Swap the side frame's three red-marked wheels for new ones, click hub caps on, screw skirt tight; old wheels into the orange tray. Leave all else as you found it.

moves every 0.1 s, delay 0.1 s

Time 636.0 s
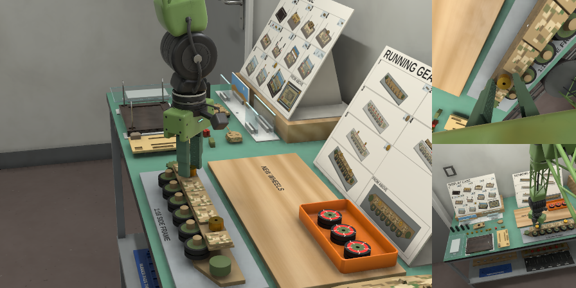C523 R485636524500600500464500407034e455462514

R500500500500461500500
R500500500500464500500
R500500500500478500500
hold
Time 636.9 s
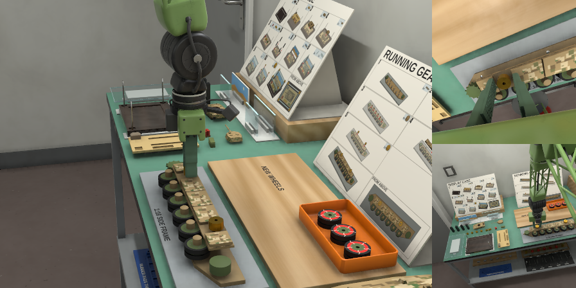C523 R485636524500600500510500400026e455462514

R500500500500527500500
R500500500500535500500
R500500500500539500500
R500500500500539500500
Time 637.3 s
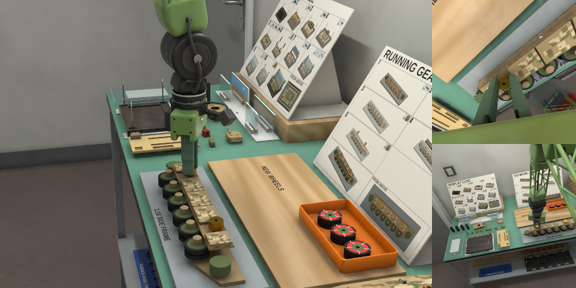C523 R485636524500600500466500406023e455462514

R500500500500539500500
R500500500500539500500
R500500500500539500500
R500500500500539500500
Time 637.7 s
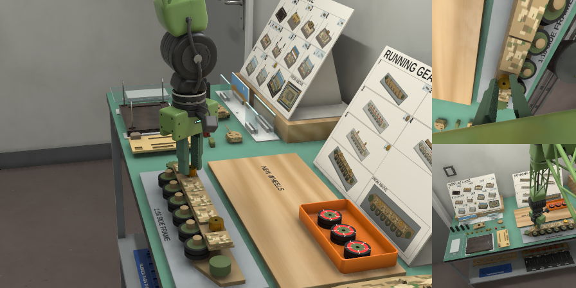C523 R485636524500600500418500442022e455462514

R500500500500539500500
R500500500500539500500
R500500500500539500500
R500500500500539500500
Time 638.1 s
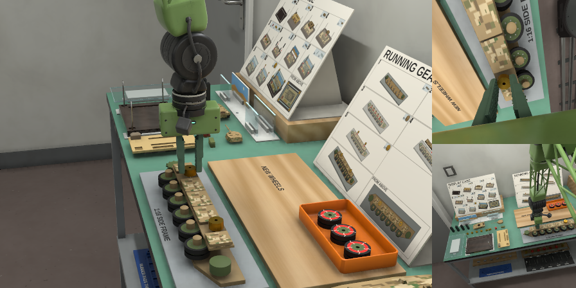C523 R485636524500600500400500499022e455462514

R500500500500538500500
R500500500500538500500
R500500500500539500500
R500500500500539500500
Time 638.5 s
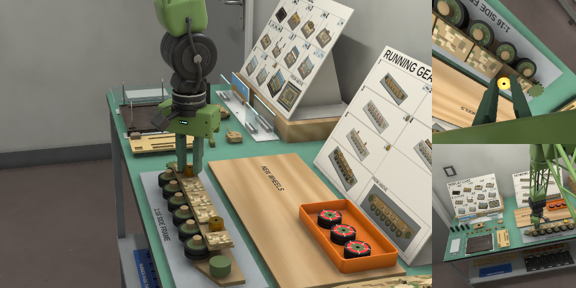C523 R485636524500600500417500555022e455462514

R501500500500539500500
R501500500500539500500
R501500500500539500500
R501500500500539500500
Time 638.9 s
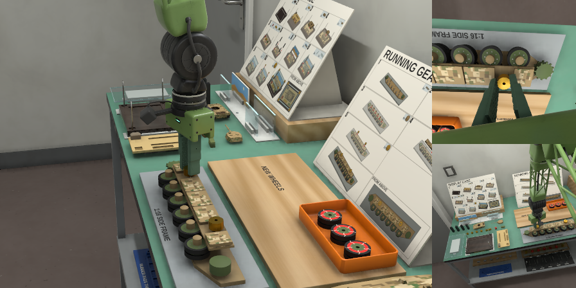C523 R485636524500600500456500590022e455462514

R501500500500539500500
R501500500500539500500
R501500500500539500500
R501500500500539500500
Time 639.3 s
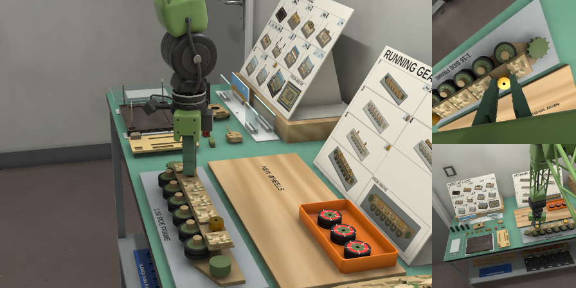C523 R485636524500600500522500598022e455462514

R501500500500539500500
R501500500500539500500
R501500500500539500500
R501500500500538500500
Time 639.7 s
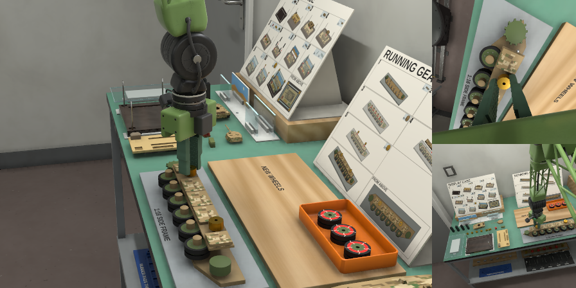C523 R485636524500600500574500568022e455462514

R500500500500538500500
R500500499500539500500
R500500499500539500500
R500500499500539500500
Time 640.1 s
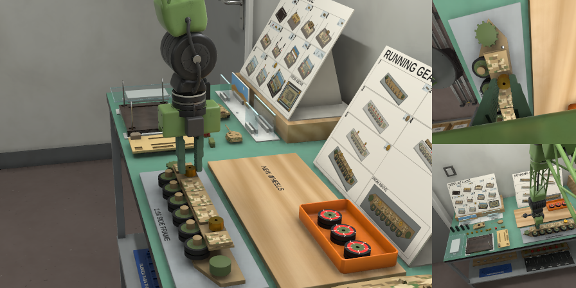C523 R485636524500600500599500515022e455462514

R500500500500539500500
R500500500500539500500
R500500500500539500500
R500500499500539500500
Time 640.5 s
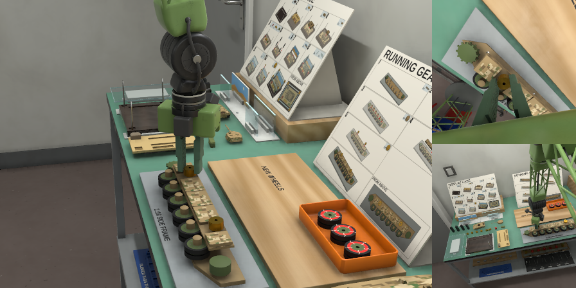C523 R485636524500600500593500463022e455462514

R500500499500539500500
R500500500500536500500
R500500500500522500500
hold
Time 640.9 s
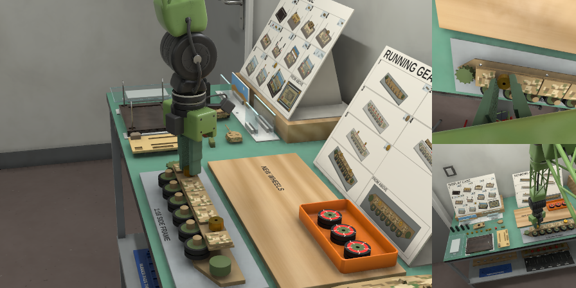C523 R485636524500600500554500416022e455462514

R500500500500501500500
hold
R500500500500499500512
R500500500500492500500
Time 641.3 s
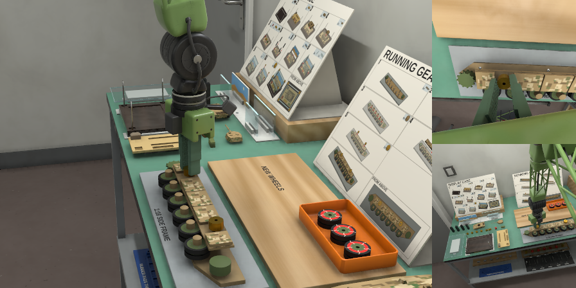C523 R485636524500600500552500414022e455462514

R500500500500484500500
R500500500500473500500
R500500500500465500500
R500500500500462500500
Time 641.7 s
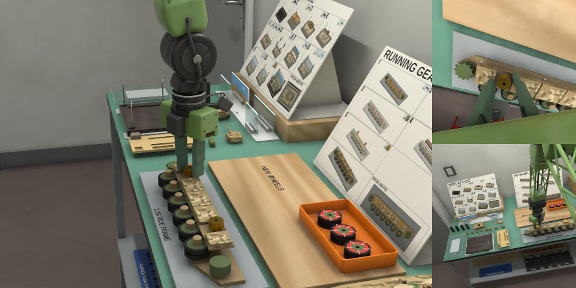C523 R485636524500600500580500440035e455462514

R500500500500461500500
R500500500500461500500
R500500500500461500500
R500500500500461500500
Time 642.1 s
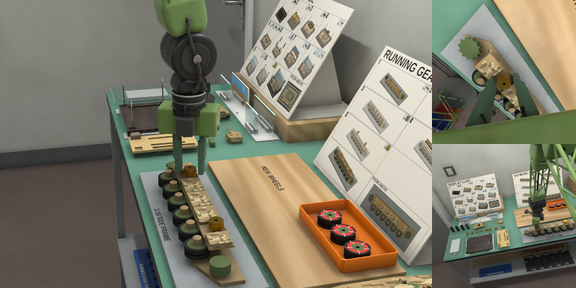C523 R485636524500600500600500497035e455462514

R500500500500461500500
R500500500500461500500
R500500499500462500500
R500500499500462500500
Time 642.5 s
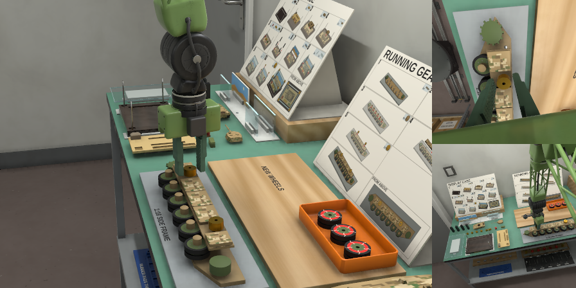C523 R485636524500600500585500553035e455462514

R500500500500461500500
R500500501499461500500
R500500500499461500500
R500500500500461500500
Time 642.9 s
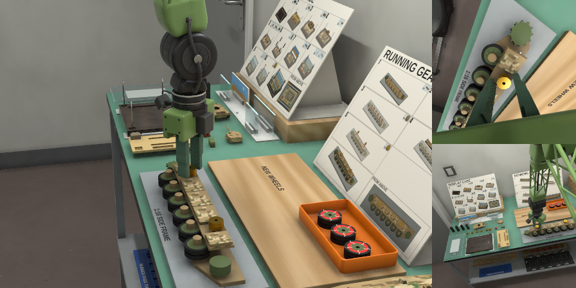C523 R485636524500600500539500592035e455462514

R500500500500461500500
R500500500500461500500
R500500500500461500500
R500500500500461500500
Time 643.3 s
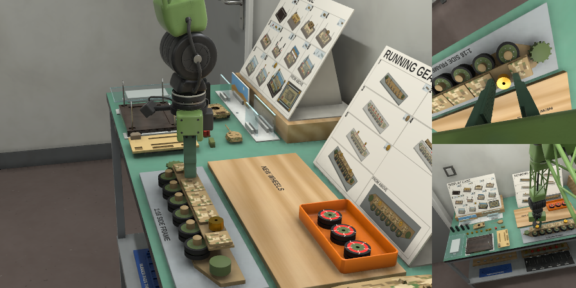C523 R485636524500600500480500598035e455462514

R500500500500462500500
R500500500500462500500
R500500500500461500500
R500500500500461500500
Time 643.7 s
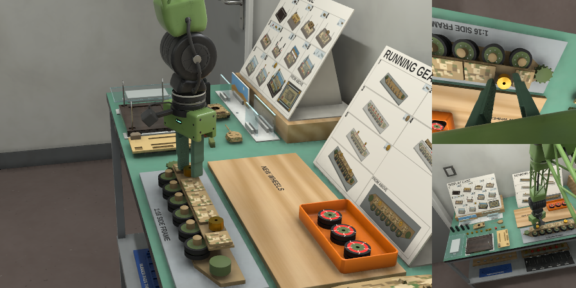C523 R485636524500600500434500575035e455462514

R500500500500461500500
R500500500500461500500
R500500500500461500500
R500500500500461500500
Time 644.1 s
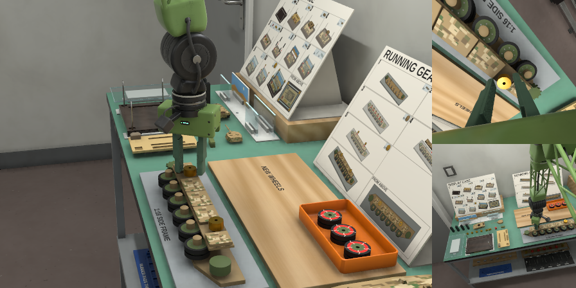C523 R485636524500600500401500517035e455462514

R500500500499461500500
R500500500499461500500
R500500500500462500500
R500500500500462500500
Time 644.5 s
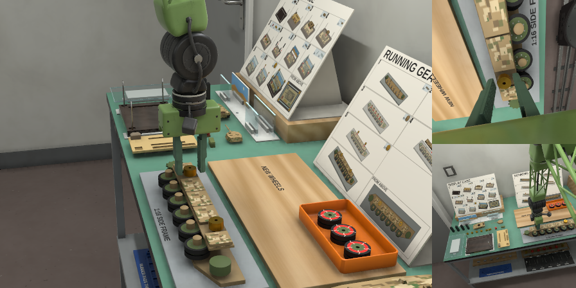C523 R485636524500600500409500458035e455462514

R500500500500461500500
R500500500500461500500
R500500499500461500500
R500500500500461500500
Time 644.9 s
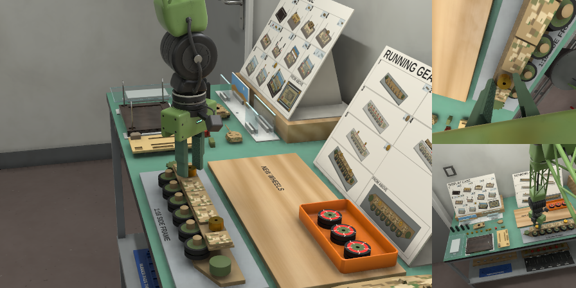C523 R485636524500600500443500418035e455462514

R500500500500461500500
R500500500500461500500
R500500500500464500500
R500500500500478500500
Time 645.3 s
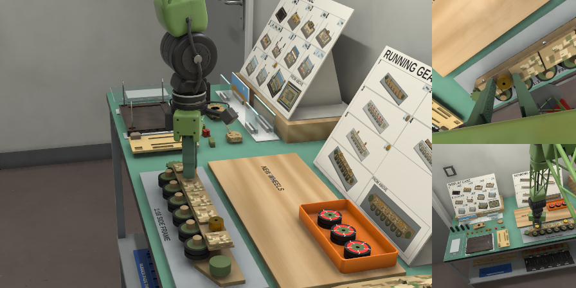C523 R485636524500600500505500400035e455462514

hold
hold
hold
R500500500500508500466
